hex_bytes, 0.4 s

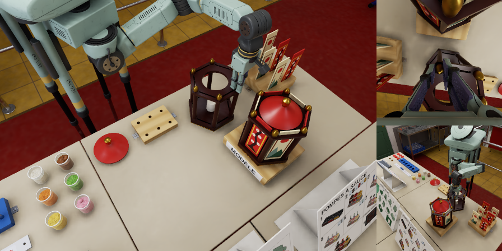R 195 687 630, 0 100 0, -71 0 -70, 17. Base. Camera 902, 1 84 55, 100 -2 0

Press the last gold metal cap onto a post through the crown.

7FE7FC7F5800800800FFF800800800
